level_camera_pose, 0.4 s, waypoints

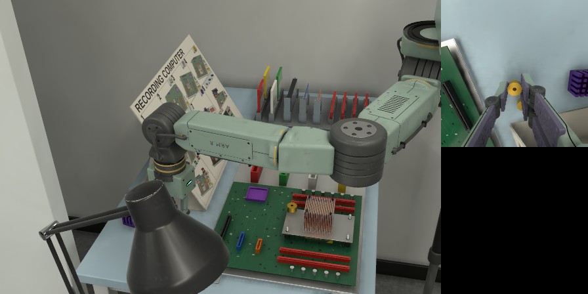R -134 769 904, 0 100 0, -87 0 50, 19. Base. Camera 809, -3 54 84, 100 5 0
R466692476500600500413500550019 B500500500

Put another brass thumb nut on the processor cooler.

R474687475500600500407500536013
